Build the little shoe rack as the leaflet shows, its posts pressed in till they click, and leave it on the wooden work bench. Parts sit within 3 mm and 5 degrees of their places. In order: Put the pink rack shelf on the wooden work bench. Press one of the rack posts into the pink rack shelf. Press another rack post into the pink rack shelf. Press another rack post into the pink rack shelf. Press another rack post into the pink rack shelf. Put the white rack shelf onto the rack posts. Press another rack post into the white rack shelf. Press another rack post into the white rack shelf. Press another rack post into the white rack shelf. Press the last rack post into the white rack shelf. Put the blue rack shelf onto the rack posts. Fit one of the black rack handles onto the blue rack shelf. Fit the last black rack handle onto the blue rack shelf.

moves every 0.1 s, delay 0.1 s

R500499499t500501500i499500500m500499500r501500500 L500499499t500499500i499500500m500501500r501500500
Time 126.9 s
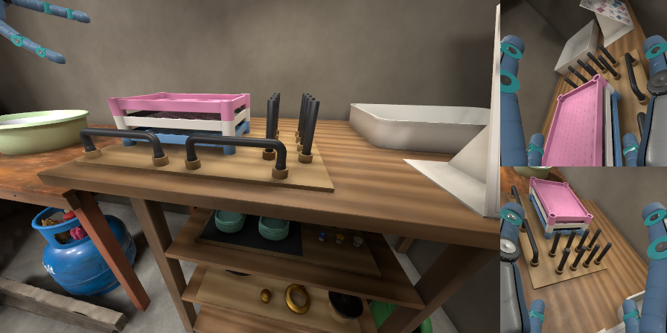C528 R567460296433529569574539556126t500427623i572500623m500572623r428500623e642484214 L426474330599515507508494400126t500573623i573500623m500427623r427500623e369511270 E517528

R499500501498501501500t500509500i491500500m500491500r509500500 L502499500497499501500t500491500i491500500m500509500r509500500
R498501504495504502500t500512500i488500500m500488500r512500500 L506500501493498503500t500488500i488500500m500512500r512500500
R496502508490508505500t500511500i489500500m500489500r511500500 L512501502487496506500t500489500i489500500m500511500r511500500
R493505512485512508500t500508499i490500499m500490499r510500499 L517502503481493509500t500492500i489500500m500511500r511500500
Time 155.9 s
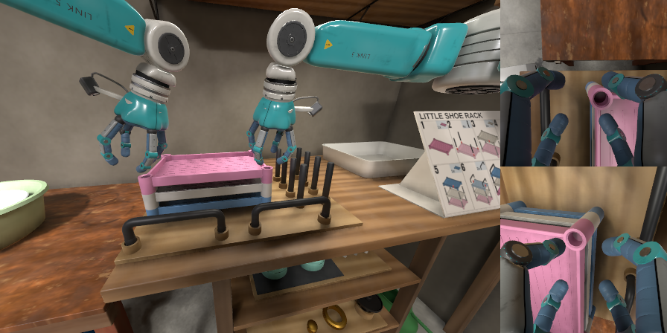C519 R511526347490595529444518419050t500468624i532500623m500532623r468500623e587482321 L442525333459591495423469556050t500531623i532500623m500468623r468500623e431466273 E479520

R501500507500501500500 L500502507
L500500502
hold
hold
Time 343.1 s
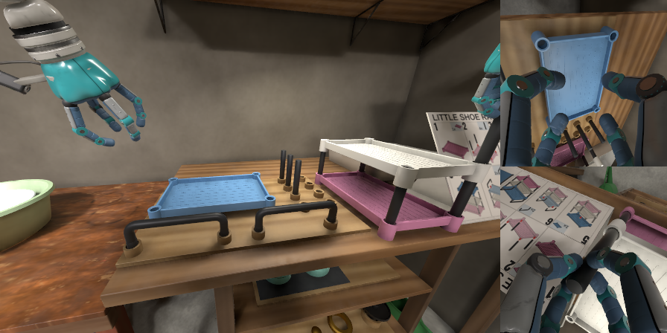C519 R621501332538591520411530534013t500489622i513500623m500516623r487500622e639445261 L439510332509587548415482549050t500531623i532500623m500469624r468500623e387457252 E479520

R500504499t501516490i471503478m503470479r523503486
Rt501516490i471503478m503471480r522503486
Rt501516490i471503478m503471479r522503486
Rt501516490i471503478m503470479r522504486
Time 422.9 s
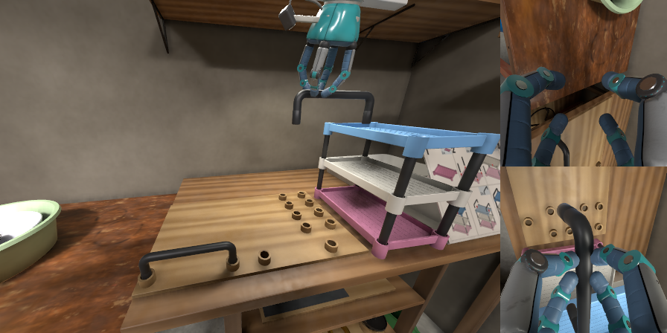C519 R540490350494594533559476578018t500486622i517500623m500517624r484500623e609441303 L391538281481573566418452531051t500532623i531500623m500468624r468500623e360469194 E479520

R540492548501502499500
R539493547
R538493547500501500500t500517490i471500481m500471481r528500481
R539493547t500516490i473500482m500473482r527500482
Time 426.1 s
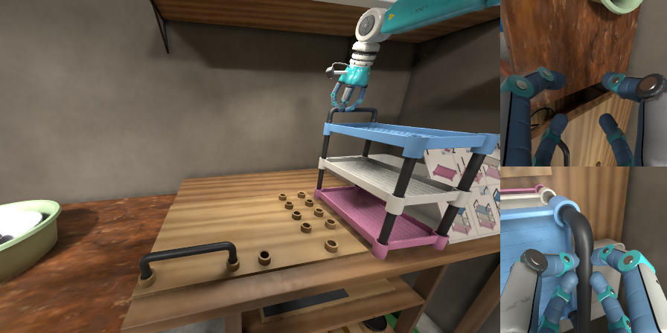C519 R580500402496592538561472574018t500486622i517500623m500517624r484500623e601454313 L391538281481573566418452531051t500532623i531500623m500468624r468500623e360469194 E479520

R500496500t500499498i494500495m500494494r505500495
Rt500487501i510500499m500510499r489500499
Rt500485502i513500500m500513500r487500500
Rt500485502i515500501m500514501r486500501
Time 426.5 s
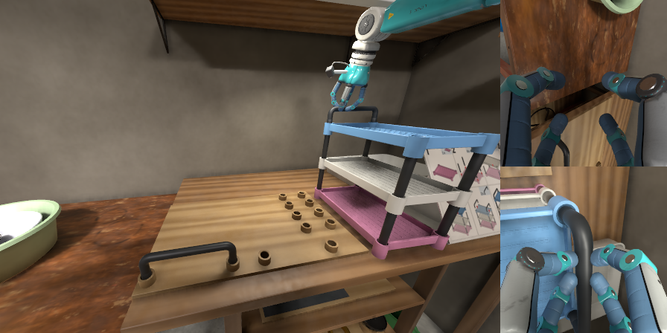C519 R580500402496593538561472574026t500479621i519500621m500519622r481500622e601454313 L391538281481573566418452531051t500532623i531500623m500468624r468500623e360469194 E479520

R501497499t500494501i508500501m500508501r492500501
R500490499t500499501i502500501m500502501r498500501
R499482498t500502500
R495476495m500499500
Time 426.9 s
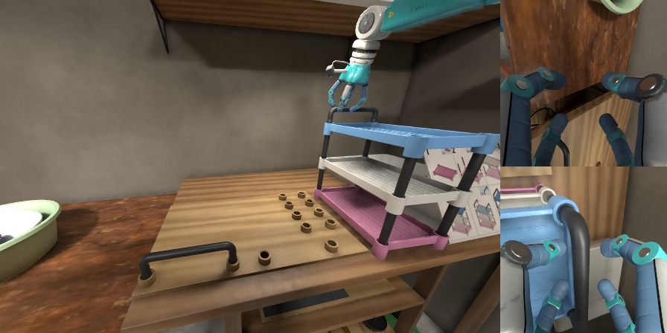C519 R580497402496593538561472574046t500470623i530500623m500530623r470500623e600452312 L391538281481573566418452531051t500532623i531500623m500468624r468500623e360469194 E479520

R491476491
R484483487
R478494482
R469507477
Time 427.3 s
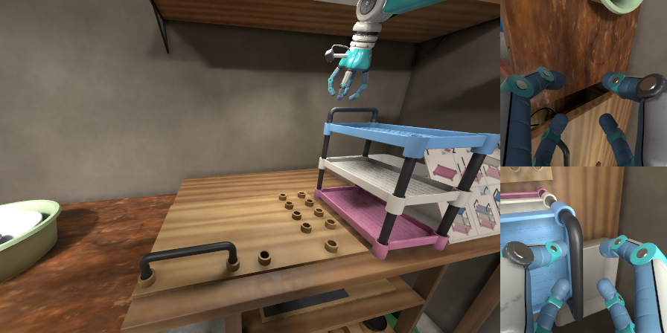C519 R575489398496593538561472574044t500471623i529500623m500529623r471500623e602449310 L391538281481573566418452531051t500532623i531500623m500468624r468500623e360469194 E479520

R463517472501500500500
R458523468
R456525466502499501500
R455526466e497499501
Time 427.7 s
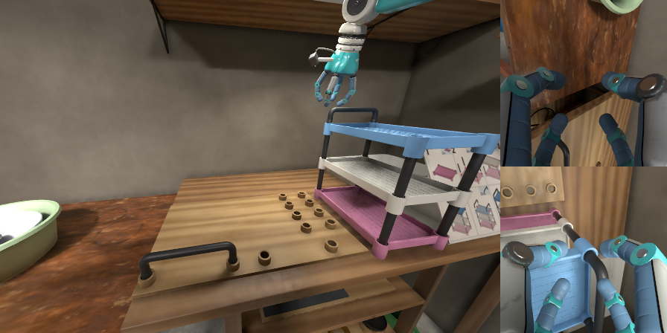C519 R558497386496592539561472574044t500471623i529500623m500529623r471500623e605449309 L391538281481573566418452531051t500532623i531500623m500468624r468500623e360469194 E479520

R455526466501499500500
R454525466502499500500
R454526466
R454527466501500501500
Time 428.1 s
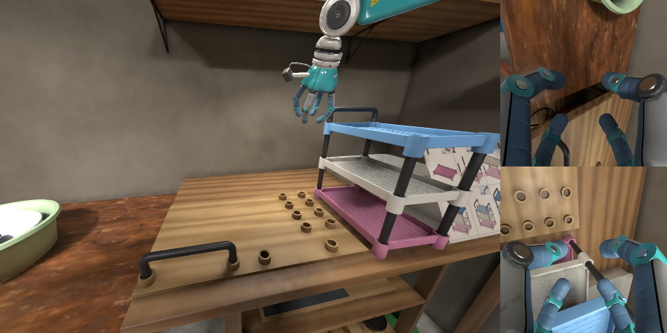C519 R538509371494591541559470575044t500471623i529500623m500529623r471500623e600449312 L391538281481573566418452531051t500532623i531500623m500468624r468500623e360469194 E479520

R454526466502500501500
R454526465
R454526465502499500500e463506513
R454526466
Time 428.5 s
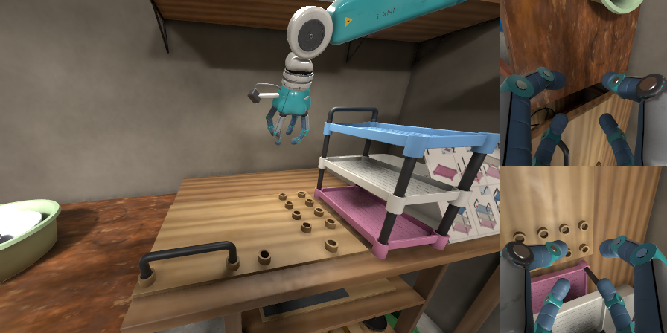C519 R518521356494590542559469574044t500471623i529500623m500529623r471500623e586452318 L391538281481573566418452531051t500532623i531500623m500468624r468500623e360469194 E479520

R453525466502499501500
R454526465
R454526465502499501500
R453526465502499501500
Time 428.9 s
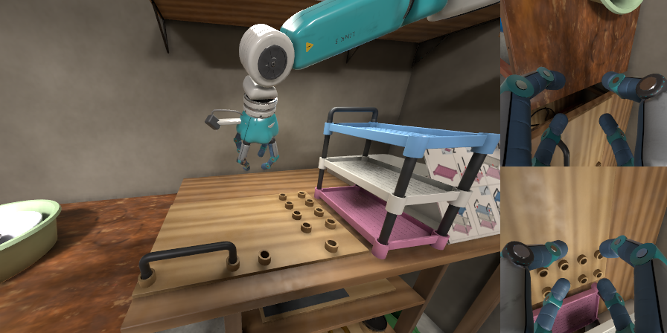C519 R498533341493590544559468574044t500471623i529500623m500529623r471500623e566459321 L391538281481573566418452531051t500532623i531500623m500468624r468500623e360469194 E479520

R454526465502499501500
R454526464
R455525466502499500500
R456524467
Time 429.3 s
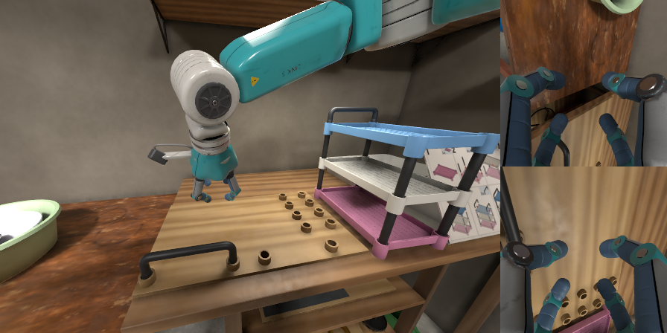C519 R478544327492589546558467574044t500471623i529500623m500529623r471500623e543469318 L391538281481573566418452531051t500532623i531500623m500468624r468500623e360469194 E479520

R460522469502499501500
R468518474
R475514479
R482509486
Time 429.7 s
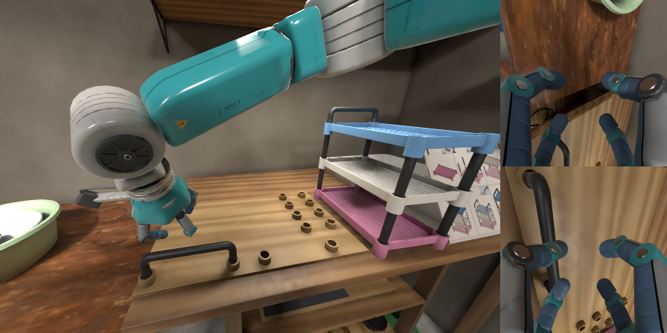C519 R462554315491588547558466574044t500471623i529500623m500529623r471500623e527477311 L391538281481573566418452531051t500532623i531500623m500468624r468500623e360469194 E479520

R488505491
R494502495
hold
hold
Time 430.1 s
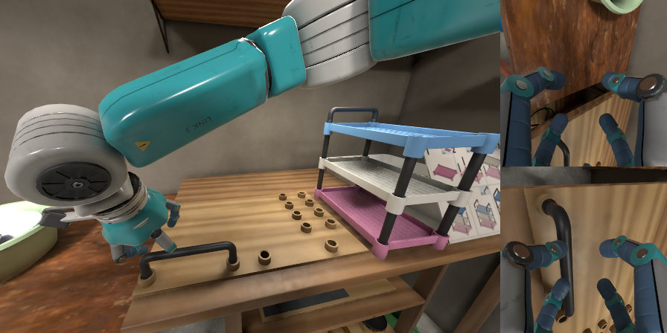C519 R458556311491588547558466574044t500471623i529500623m500529623r471500623e524479308 L391538281481573566418452531051t500532623i531500623m500468624r468500623e360469194 E479520

hold
R501506500t500504500i494500500m500495500r506500500
R501514500
R501520500t500504500r506500500
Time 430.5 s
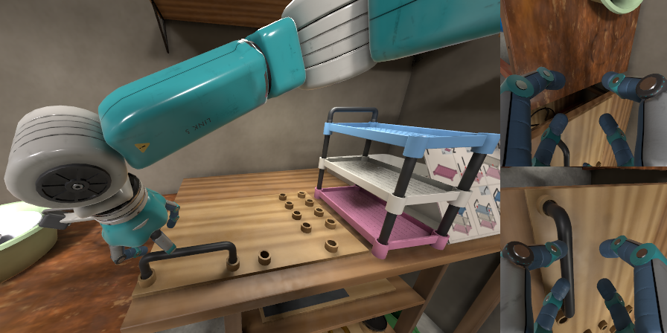C519 R458558312491588547558466574041t500473623i527500623m500527623r473500624e523481308 L391538281481573566418452531051t500532623i531500623m500468624r468500623e360469194 E479520

R501521500t500504500i494500499m500495500r506500499
R500517500t500504500i494500500m500495500r506500500
R501512500t500504500m500495500r506500500
R500505500t500504500i495500500m500495500r505500500
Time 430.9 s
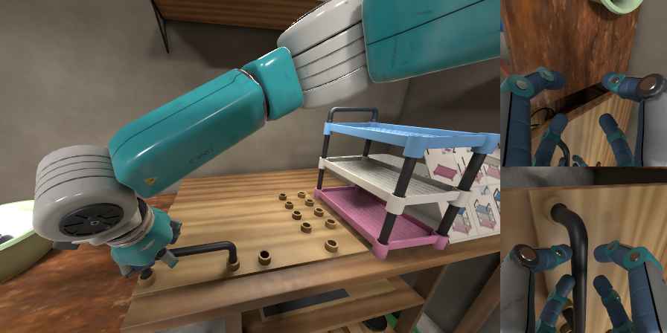C519 R458567312491588547558466574030t500478623i520500623m500521623r480500623e523486307 L391538281481573566418452531051t500532623i531500623m500468624r468500623e360469194 E479520

Rt500504500i497500500m500495500r506500500
R501500499t500504500i499500499m500499500r501500499
Rt500504500r500500499
Rt500501500i497500499m500497499r504500499
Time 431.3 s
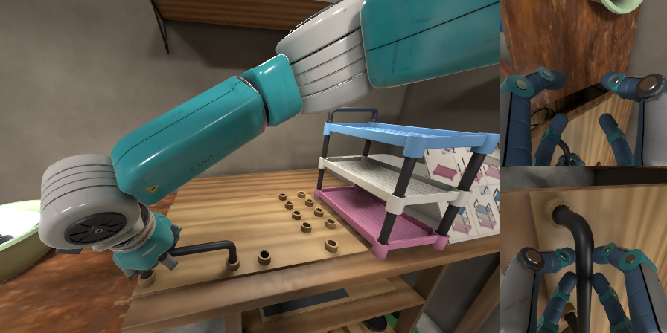C519 R458568312491588547558466574024t500482623i519500624m500519624r482500624e523487307 L391538281481573566418452531051t500532623i531500623m500468624r468500623e360469194 E479520

R500499499t500509495i483500492m500483492r518500492
R500496499t500518489i470500482m500470482r531500481
R500491499t500524484i463500473m500464473r537500472
R501485500t500520488i467500477m500467477r534500475
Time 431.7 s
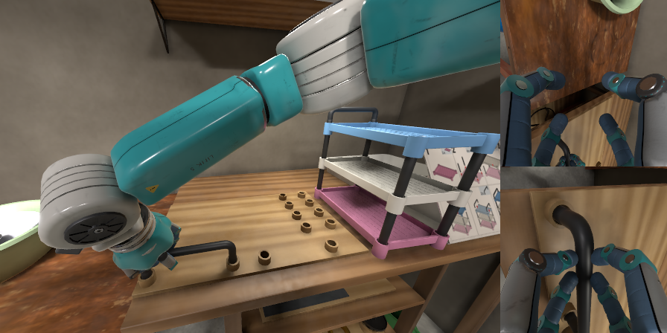C519 R458567312491588547558466574019t500485621i517500623m500517623r484500623e523486307 L391538281481573566418452531051t500532623i531500623m500468624r468500623e360469194 E479520

R501480500t500515491i474500483m500474483r528500482
R501477499t500516491i472500482m500472482r529500481
R500478499t500515491i474500483m500474483r528500482
R500485499
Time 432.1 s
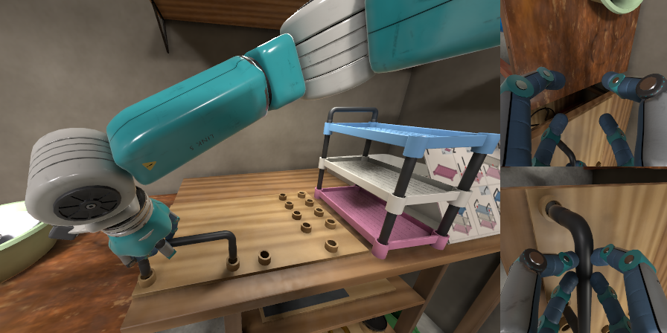C519 R458559312491588547558466574018t500485621i517500623m500517623r484500623e524480309 L391538281481573566418452531051t500532623i531500623m500468624r468500623e360469194 E479520

hold
hold
hold
R502489500
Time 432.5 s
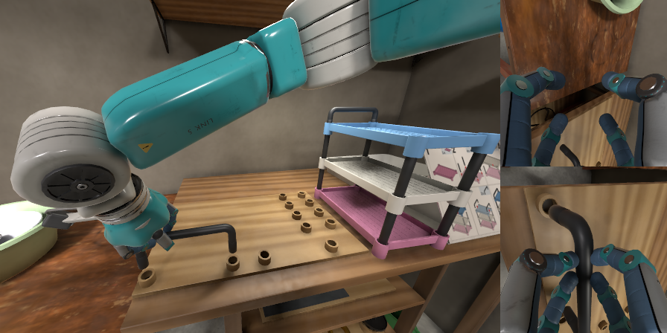C519 R458557312491588547558466574018t500485621i517500623m500517623r484500623e524479309 L391538281481573566418452531051t500532623i531500623m500468624r468500623e360469194 E479520

R505478500500501500500
R510465501
R514457501
R519453502501501500500
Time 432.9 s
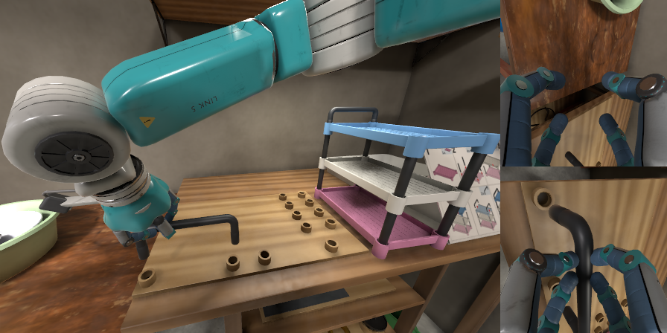C519 R461546312491588547558466574018t500485621i517500623m500517623r484500623e529470312 L391538281481573566418452531051t500532623i531500623m500468624r468500623e360469194 E479520

R524453503
R529454503
R533457503500501499500t500517490i470500480m500470480r531500479
R536459504t500516491i472500482m500472482r529500481
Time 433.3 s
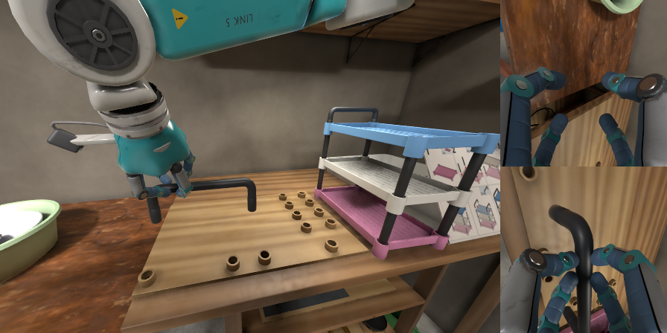C519 R472527314491587548559465573018t500485621i517500623m500517623r484500623e541457316 L391538281481573566418452531051t500532623i531500623m500468624r468500623e360469194 E479520

R538461505501501500500t500518488i469500478m500469478r532500477
R540464506501501500500t500520487i466500475m500466475r535500474e541473502
R542466506t500515491i473500482m500473482r528500481
R543468505i474500483m500474483r528500482
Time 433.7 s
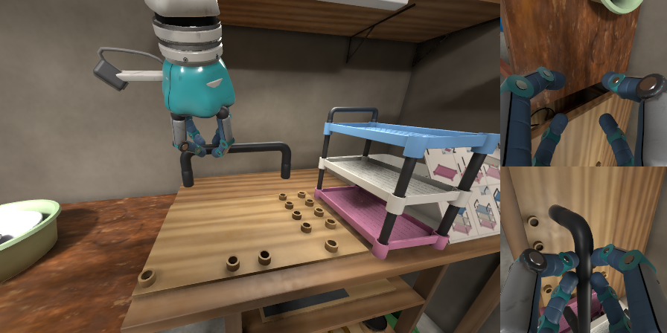C519 R488511316492586549560465572018t500485621i517500623m500517623r484500623e559446317 L391538281481573566418452531051t500532623i531500623m500468624r468500623e360469194 E479520

R545470505500501499500
R547473506
R547475506500501500500
R548476506
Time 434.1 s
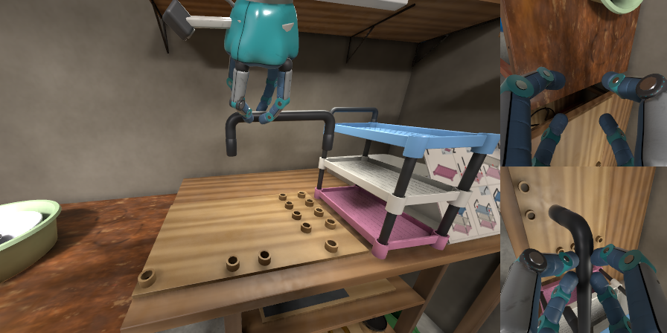C519 R508499319492586550560464571018t500485621i517500623m500517623r484500623e582440314 L391538281481573566418452531051t500532623i531500623m500468624r468500623e360469194 E479520

R549478506500501500500
R549480507e556496474
R550482507
R552483507501501500500
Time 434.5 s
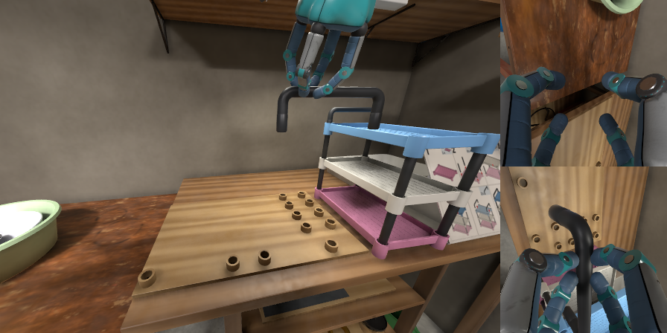C519 R529490322492586550561464571018t500485621i517500623m500517623r484500623e607439303 L391538281482573566418452531051t500532623i531500623m500468624r468500623e360469194 E479520

R553486506
R552489506500501499500
R552491507
R553494507500501500500
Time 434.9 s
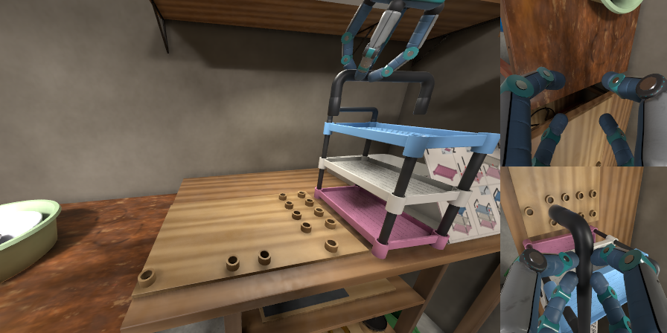C519 R551485325493586551561463570018t500485621i517500623m500517623r484500623e628444285 L391538281481573566418452531051t500532623i531500623m500468624r468500623e360469194 E479520

R554497507
R553501507500501500500
R552505507
R546509506e515512459
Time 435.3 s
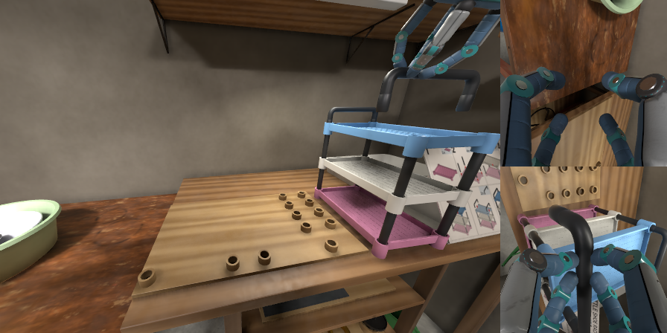C519 R574485328494585552562463569018t500485621i517500623m500517623r484500623e640449263 L391538281481573566418452531051t500532623i531500623m500468624r468500623e360469194 E479520

R539511505e510511468
R529510504
R520508503
R510504501 L500499500
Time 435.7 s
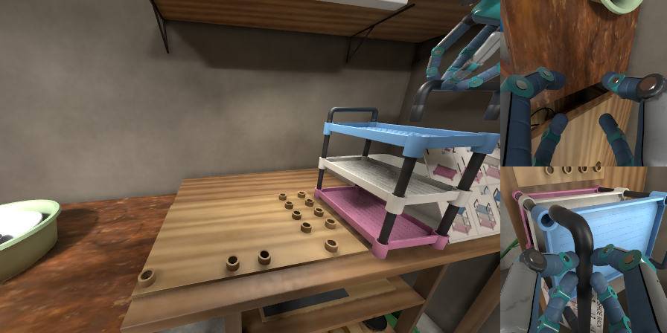C519 R589490331494585552562463569018t500485621i517500623m500517623r484500623e643452253 L391538281481573566418452531051t500532623i531500623m500468624r468500623e360469194 E479520

hold
hold
hold
hold
R501503499501499501500
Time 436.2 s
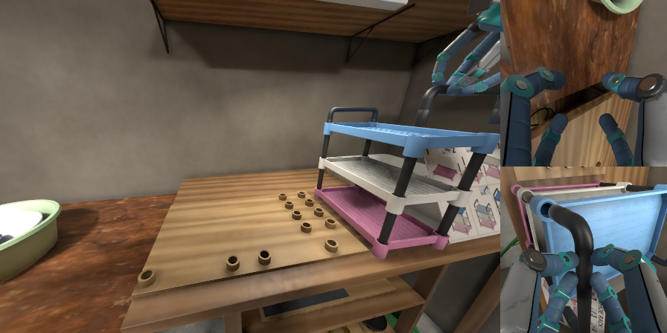C519 R590490331494585552562462569018t500485621i517500623m500517623r484500623e643452252 L391538281481573566418452531051t500532623i531500623m500468624r468500623e360469194 E479520

R503508498501498501500
R503508497
R501506499
R500506500
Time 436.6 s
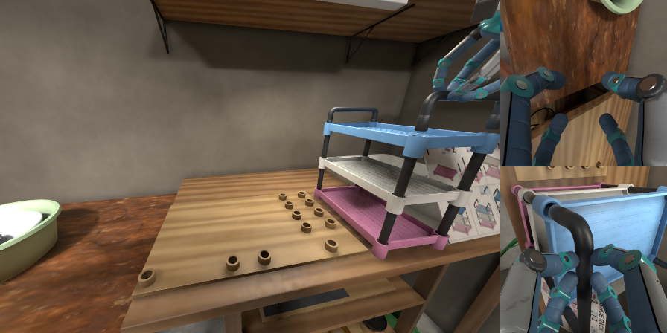C519 R591493330492585553561462569018t500485621i517500623m500517623r484500623e643453250 L391538281481573566418452531051t500532623i531500623m500468624r468500623e360469194 E479520

R500507500
R501508499
R500510499
R500511499
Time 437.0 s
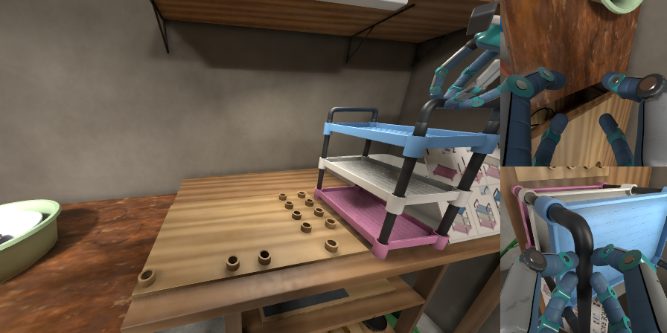C519 R591497330492585553562463569018t500485621i517500623m500517623r484500623e643453249 L391538281481573566418452531051t500532623i531500623m500468624r468500623e360469194 E479520

R500511500
R500507500
R501505499t500517490i470500480m500470480r530500479
Rt500519488i467500477m500468477r533500476
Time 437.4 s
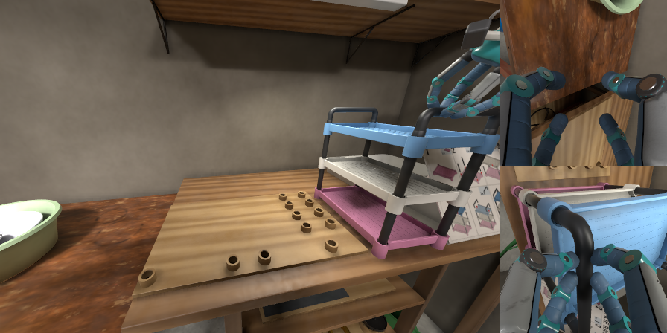C519 R591500330492584554561462569018t500486621i517500623m500517623r484500623e643452249 L391538281481573566418452530051t500532623i531500623m500468624r468500623e361469195 E479520

Rt500521486i465500473m500465473r535500472
Rt500516490i472500482m500472482r528500481
R501502500t500506497i489500495m500489495r511500495
R501499500t500499500i501500500m500501500r499500500
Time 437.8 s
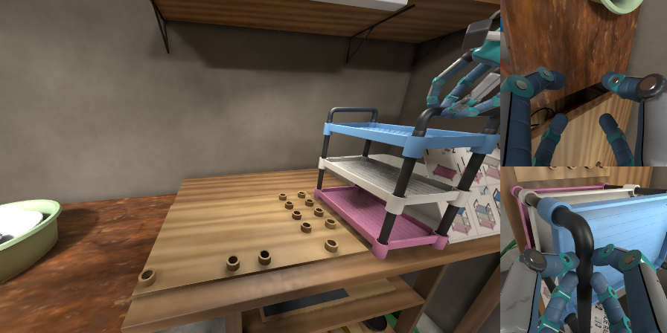C519 R591500330492584553561462569018t500486621i517500623m500517623r484500623e643452249 L391538281481573566418452530051t500532623i531500623m500468624r468500623e360469194 E479520

R500499500499500500500t500498500i502500500m500502500r498500500
Rt500497500i503500500m500504500r497500500
Rt500496500i504500500m500504500r496500500
R500498500t500485501i514500500m500514500r484500500
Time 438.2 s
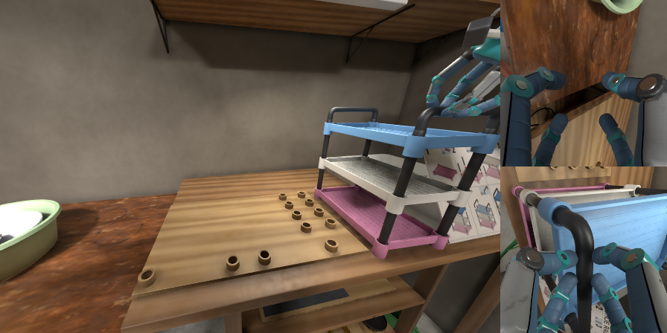C519 R591500330492585553561463569025t500482621i520500623m500521623r481500623e643452249 L391538281481573566418452531051t500532623i531500623m500468624r468500623e360469194 E479520

R499490496t500477501i521500499m500521499r478500499
R496480491t500484502i517500500m500515500r484500500e502505497
R492475482i508500500m500508500
R489475477m500501500r498500500
